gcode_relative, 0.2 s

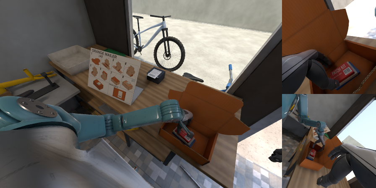R 396 -240 240, 12 27 -96, 40 87 30, 73, tips 15 3 124, 21 91 125, 4 91 126. L 453 36 87, -2 -15 -99, -98 17 0, 56, tips 15 -11 125, 21 -82 126, 4 -82 126. Base. Head 38 46. Camera 123 49 589, 55 43 -72, 61 -79 0

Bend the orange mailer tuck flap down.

T1 G91 G1 X0.3 Y-0.9 Z8.0 A0.0 B0.0 C0.0 S73.3
T2 G91 G1 X-0.2 Y0.0 Z8.1 A0.0 B0.0 C0.0 S55.8
